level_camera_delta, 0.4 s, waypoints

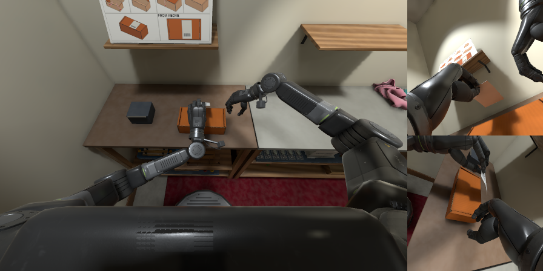R 155 523 451, 0 100 0, -92 0 38, 30, tips 16 24 125, 21 69 125, 4 69 126, -13 70 122, -28 72 110. L -9 470 445, 3 34 94, -1 94 -34, 0, tips 15 -43 123, 20 -53 125, 4 -54 124, -12 -50 121, -28 -52 109. Base. Head 0 58. Camera 1411, 0 86 52, 100 0 0

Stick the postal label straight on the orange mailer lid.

R500500500500502501499t500501500i500500500m500502500r500501500l500500500 L518513498500500500500t503484493i500512494m501506497r500500499l500499500 B500500500 E498498
